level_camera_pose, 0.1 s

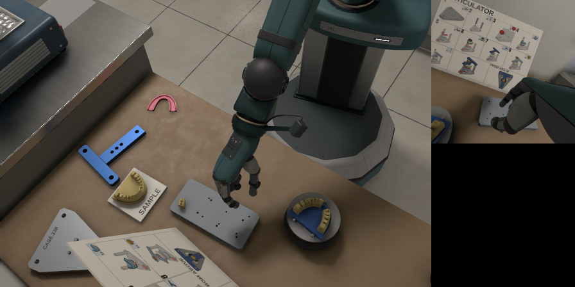R -10 722 314, 18 94 -30, -82 -2 -57, 15, tips 15 26 124, 15 68 125, 6 44 74. Camera 797, -8 85 52, 100 9 0
R497681329518594470418498443015t500500500i500500500m500500500

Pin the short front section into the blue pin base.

R489682331518591462411499455000t501510497i501489497m500500498
